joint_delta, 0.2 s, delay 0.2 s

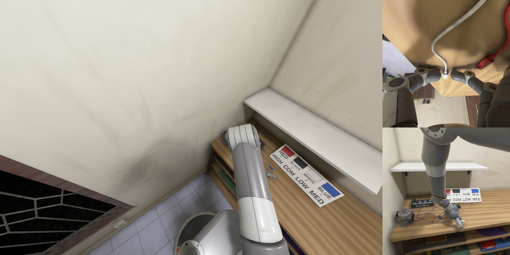R joints -55 72 -30 97 -9 45 34, 501 109 7, -2 -58 -81, 99 -13 7, 18, tips 0 -22 157, 30 127 155, 0 19 160, -30 124 157. Torso joints 892. Base. Camera -15 216 955, 38 49 -78, 79 -61 0

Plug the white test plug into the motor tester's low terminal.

R502505501494499503498489t500504501i500498502m500492500r500500500 B500500500
